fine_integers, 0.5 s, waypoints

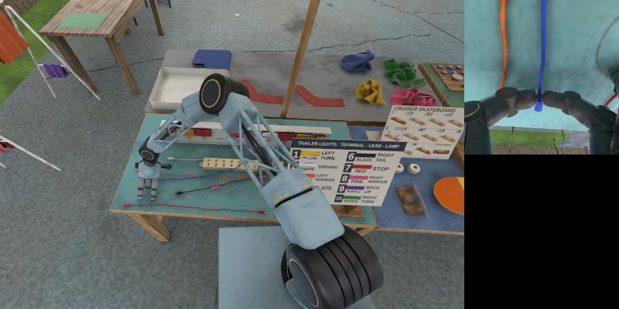R 541 626 870, -9 34 -94, -99 -10 5, 4, tips 0 -17 158, 30 99 174, 0 10 161, -30 94 176. Base. Head -2 57. Camera 10 202 1909, 55 -2 -83, -3 -100 0
54082,62643,87000,-21582,19611,4350,404,0,-1721,15827,3034,9883,17421,0,1013,16086,-3034,9393,17606,0,0,0,-275,9881

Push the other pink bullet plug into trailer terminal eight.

54056,62800,85178,-21467,19560,4244,0,0,-739,15276,3034,9515,17590,0,-590,15087,-3034,9398,17601,11,0,-8,-289,9874
